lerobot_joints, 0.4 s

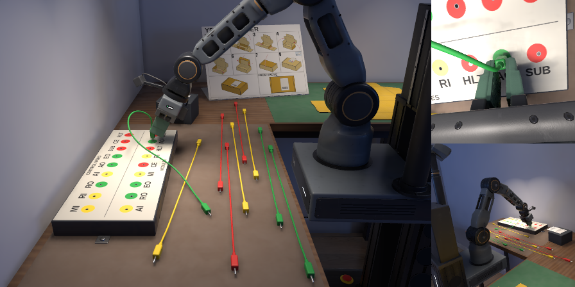R joints -2 20 111 1 21 -1, 563 18 70, 46 2 -89, 4 -100 -1, 11. Torso joints 437. Base. Camera 373 971 442, 4 -92 -40, -100 -4 0
{"j1.pos": -1.8, "j2.pos": 20.1, "j3.pos": 111.3, "j4.pos": 1.4, "j5.pos": 21.3, "j6.pos": -1.5, "grip.pos": 11, "t1.pos": 437.2, "forward.pos": 0.0, "left.pos": 0.0, "turn_left.pos": 0.0}

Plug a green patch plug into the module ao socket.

{"j1.pos": -1.9, "j2.pos": 21.3, "j3.pos": 111.3, "j4.pos": 1.1, "j5.pos": 20.3, "j6.pos": -1.1, "grip.pos": 0, "t1.pos": 437.0, "forward.pos": 0.0, "left.pos": 0.0, "turn_left.pos": 0.0}
